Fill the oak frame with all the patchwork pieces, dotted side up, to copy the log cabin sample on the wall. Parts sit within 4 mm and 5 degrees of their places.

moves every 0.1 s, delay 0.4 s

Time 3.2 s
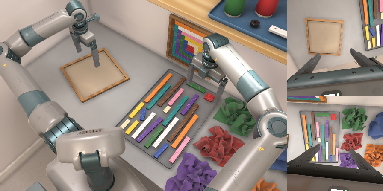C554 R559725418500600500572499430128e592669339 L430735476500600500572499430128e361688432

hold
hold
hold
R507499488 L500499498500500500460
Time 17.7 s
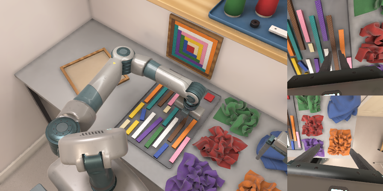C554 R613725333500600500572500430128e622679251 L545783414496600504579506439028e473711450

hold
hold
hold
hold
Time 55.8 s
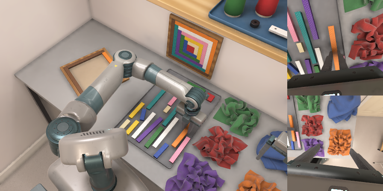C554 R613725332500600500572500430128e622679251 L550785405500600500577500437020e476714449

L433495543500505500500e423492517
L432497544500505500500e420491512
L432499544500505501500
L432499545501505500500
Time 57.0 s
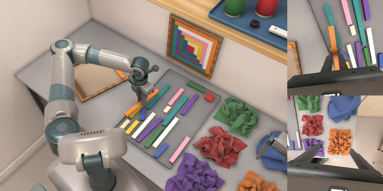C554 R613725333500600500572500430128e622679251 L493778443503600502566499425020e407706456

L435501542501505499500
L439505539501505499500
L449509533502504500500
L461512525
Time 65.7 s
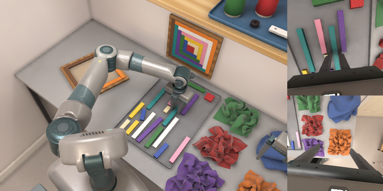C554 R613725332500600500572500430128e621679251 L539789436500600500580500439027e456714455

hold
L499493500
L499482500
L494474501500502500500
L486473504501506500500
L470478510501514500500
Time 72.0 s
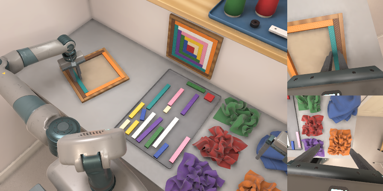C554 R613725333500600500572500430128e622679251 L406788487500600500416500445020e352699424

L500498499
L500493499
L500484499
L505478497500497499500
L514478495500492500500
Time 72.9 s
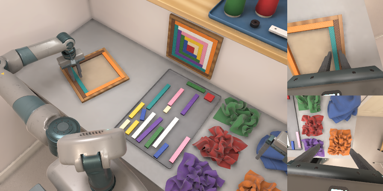C554 R613725333500600500572500430128e622679251 L406784487500600500417500445030e351699423

L577496478499462500500
Re500499501 L579498478500461500500e546506537
L579498478500462500500e550504537
L579498479500462500500
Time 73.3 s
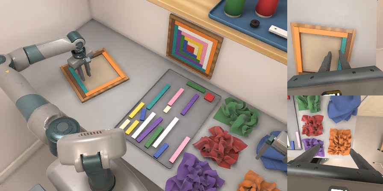C554 R613725333500600500572500430128e622679251 L423779482500600501438500422030e356700428

L579498478500462499500
L579499478500461499500
L579499478500461499500
L579499478500461499500e572505527
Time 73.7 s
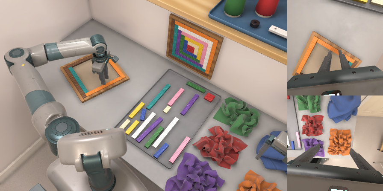C554 R613725333500600500572500430128e622679251 L446779476499600500472500404030e370702440

L579499478500462499500
L579499478500462500500
L576500479500463500500
L571504480500465499500
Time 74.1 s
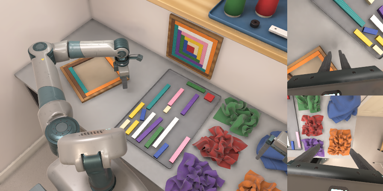C554 R613725333500600500572500430128e622679251 L476779469499600500523500403030e390704451

L559507484500470499500
L544509488500478499500
L527508492500487499500
L513505496
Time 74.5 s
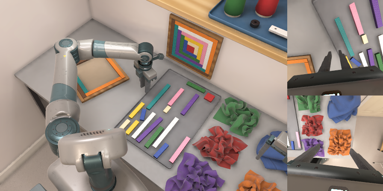C554 R613725333500600500572500430128e621679251 L503779462499600500562501421030e415706458

hold
hold
hold
hold
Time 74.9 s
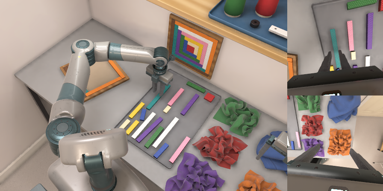C554 R613725333500600500572500430128e621679251 L517782458499600499579500438030e432709459

hold
hold
L498499500
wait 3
L499509499e504500500
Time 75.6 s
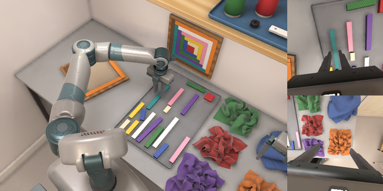C554 R613725332500600500572500430128e621679251 L518782458500600500580500440030e433709459

L499517499e503506499
L500520499e504508499
L499516500
L500509500501500500500
hold
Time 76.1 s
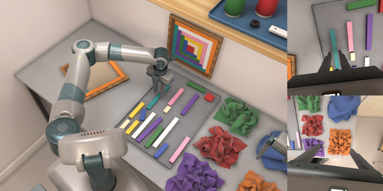C554 R613725333500600500572500430128e621679251 L518783458500600500580500440030e433709459

hold
L499499499
hold
hold
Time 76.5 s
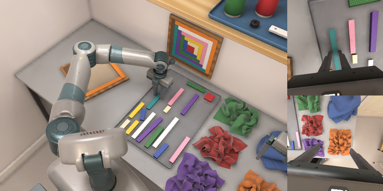C554 R613725333500600500572500430128e622679251 L518789458500600499580500440030e433711459

L499499500500500500469
hold
hold
hold
L499493499
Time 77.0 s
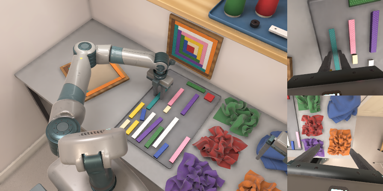C554 R613725333500600500572500430128e621679251 L518789458500600500580500440030e433712459

L499482499
L495474502
L487473507500501500500
L472478517500503500500
L456484527500505499500
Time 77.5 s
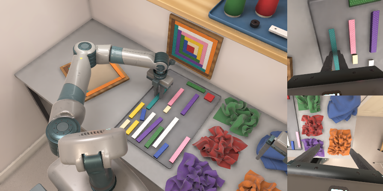C554 R613725333500600500572500430128e621679251 L518789458500600500580500440020e433711459

L441489536501506499500
L432493542501506499500e440491493
L428495544501506500500
L428497545501507500500
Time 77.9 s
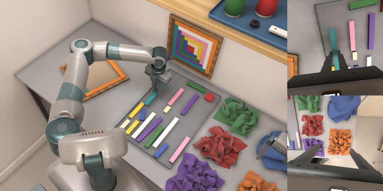C554 R613725332500600500572500430128e621679251 L516782459500600500579500439020e429708459

L428498545501507499500
L428499545501507499500
L427499545501506499500e455495483
L427499545502507500500
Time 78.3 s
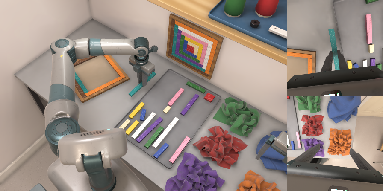C554 R613725333500600500572500430128e621679251 L493778473501600501574500433020e409705457

L427499545502507500500
L427499544502507500500
L428499544501506499500
L428498544501506499500
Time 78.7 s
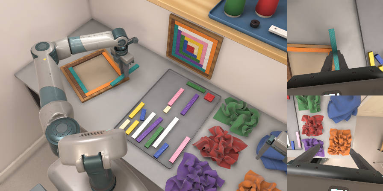C554 R613725333500600500572500430128e621679251 L469778489503600501569499427020e391704451

L431500543502506499500
L434504540502506500500
L446509533502506500500
L459511525
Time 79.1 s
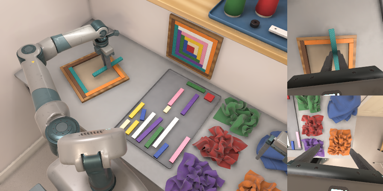C554 R613725333500600500572500430128e622679251 L444778504504600502562499422020e379703445

L475510515
L488506507
hold
hold
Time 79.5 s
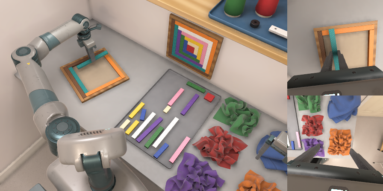C554 R613725333500600500572500430128e621679251 L422780518505600502557499418020e375704443

hold
hold
hold
L501498498
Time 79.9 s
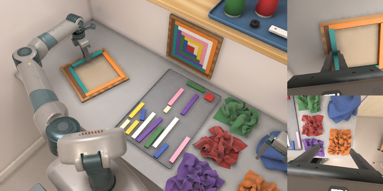C554 R613725333500600500572500430128e622679251 L416783522505600503555500417020e376704443

hold
hold
hold
hold
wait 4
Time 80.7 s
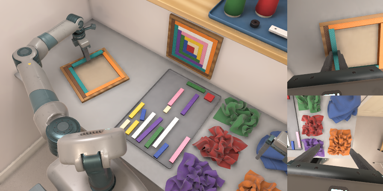C554 R613725333500600500572500430128e622679251 L416783522505600503555500417020e376704443

L501505499e504498503
L501511498
L499511498
L497506497
L497501497500501500500
L499500498499501501500
L500501498498500503500
L500503499497500505500
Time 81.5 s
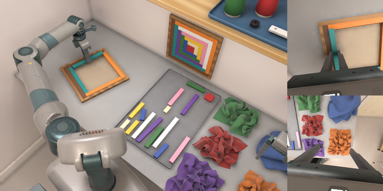C554 R613725333500600500572500430128e622679251 L416785522505600503555500417020e376704444

L500502501498500505500
L499501502
L499499502
hold
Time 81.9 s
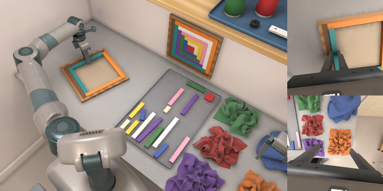C554 R613725333500600500572500430128e622679251 L415787522504600502555500416020e377704444

hold
hold
L500498499500500500510
hold
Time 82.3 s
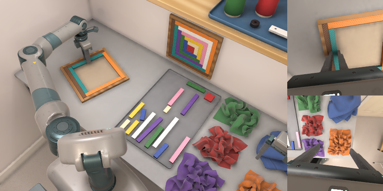C554 R613725333500600500572500430128e622679251 L415788522500600500555500416020e380705446

hold
hold
L500497499
L500489499
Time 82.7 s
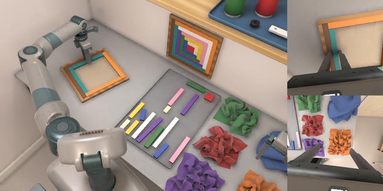C554 R613725333500600500572500430128e622679251 L415788523500600500555500416030e380705446

L501480497
L506477492500499500500
L515480483
L529485470500497500500
L542489457500496500500
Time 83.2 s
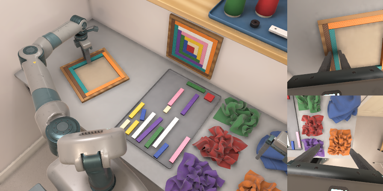C554 R613725333500600500572500430128e622679251 L415786523500600500555500416030e380705446

L552492447500495500500
L557495442500495500500
L559497440499495499500
L559499439499495499500e509500506
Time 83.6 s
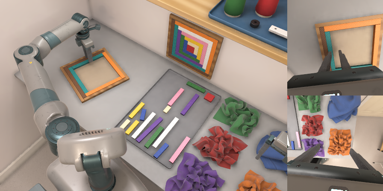C554 R613725333500600500572500430128e622679251 L419781518500600500556500417030e377703444

L560499439499495499500e515500509
L560499439499495499500e521500512
L560499438499495499500
L560499438499495499500
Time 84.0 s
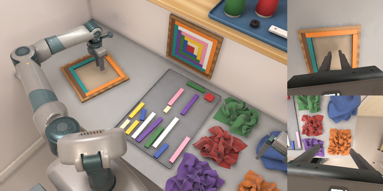C554 R613725333500600500572500430128e622679251 L438779501499600501561501421030e375703443

L560500438499496500500
L560500439499496500500e544504520
L560500439499496500500
L559499440499495499500
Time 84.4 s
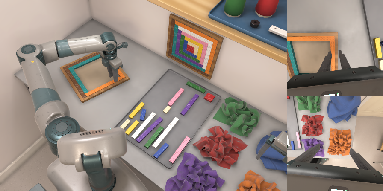C554 R613725333500600500572500430128e622679251 L460779478500600501566501425030e380703446

L559499439499495499500
L559499440499495499500
L559499439499495500500e574506513
L559499440499495500500e578505509
